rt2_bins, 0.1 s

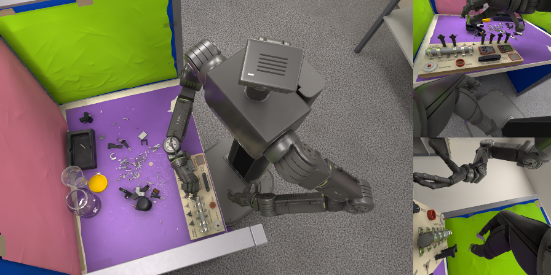R 314 44 125, 52 66 -54, -31 74 60, 11, tips 14 22 105, 12 55 106, 6 37 57, -8 35 51, -18 34 46. L 120 127 41, -48 -49 -73, -88 30 38, 81, tips 13 10 103, 18 -89 104, 3 -90 105, -11 -90 102, -24 -88 86. Base. Camera 457 249 1385, -25 -26 -93, -79 61 4

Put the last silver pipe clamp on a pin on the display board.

0 128 137 127 121 111 148 255 128 128 128 128 128 128 128 128 128 128 128 128 128 128 128 128 128 128 128 128 128 0 128 128 128 128 128 128 128 128 128 128 128 128 128 128 128 128 128 128
